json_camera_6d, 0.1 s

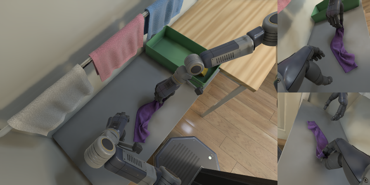R 127 37 768, 0 47 88, -91 36 -19, 0, tips 16 44 122, 21 59 125, 5 57 124, -13 54 122, -28 56 109. L -62 163 662, 8 45 89, -15 89 -44, 70, tips 15 -4 124, 21 -89 125, 3 -89 125, -13 -90 122, -28 -91 108. Camera 775, -3 -40 -92
{"right": {"position": [0.127, 0.037, 0.768], "rotation": [0.410, 0.803, -0.433, -0.912, 0.362, -0.192], "gripper": 0.000, "thumb": [0.016, 0.044, 0.122], "index": [0.021, 0.059, 0.125], "middle": [0.005, 0.057, 0.124], "ring": [-0.013, 0.054, 0.122], "little": [-0.028, 0.056, 0.109]}, "left": {"position": [-0.062, 0.163, 0.662], "rotation": [0.986, 0.097, -0.139, -0.149, 0.887, -0.437], "gripper": 0.070, "thumb": [0.015, -0.004, 0.124], "index": [0.021, -0.089, 0.125], "middle": [0.003, -0.089, 0.125], "ring": [-0.013, -0.090, 0.122], "little": [-0.028, -0.091, 0.108]}}

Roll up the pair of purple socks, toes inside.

{"right": {"position": [0.139, 0.023, 0.775], "rotation": [0.406, 0.805, -0.432, -0.912, 0.391, -0.128], "gripper": 0.000, "thumb": [0.016, 0.053, 0.118], "index": [0.020, 0.050, 0.122], "middle": [0.005, 0.055, 0.123], "ring": [-0.013, 0.054, 0.122], "little": [-0.028, 0.056, 0.109]}, "left": {"position": [-0.059, 0.161, 0.666], "rotation": [0.980, 0.128, -0.153, -0.183, 0.882, -0.435], "gripper": 0.070, "thumb": [0.015, -0.004, 0.124], "index": [0.021, -0.090, 0.125], "middle": [0.004, -0.090, 0.125], "ring": [-0.013, -0.090, 0.122], "little": [-0.027, -0.091, 0.108]}}
